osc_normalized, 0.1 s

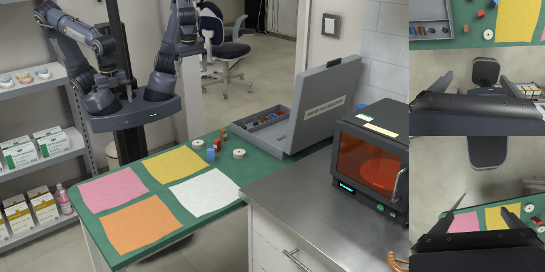R 417 -158 235, 0 0 -100, 0 100 0, 110. L 408 180 287, 0 0 -100, 0 -100 0, 110. Base. Camera 1788 -426 804, -79 37 -48, 45 89 -6

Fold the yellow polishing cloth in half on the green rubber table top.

[-0.003, 0.001, 0.002, 0.000, 0.001, 0.000, -1.00, -0.002, 0.002, 0.002, 0.001, 0.000, 0.000, -1.00, 0.000, 0.000, 0.000]
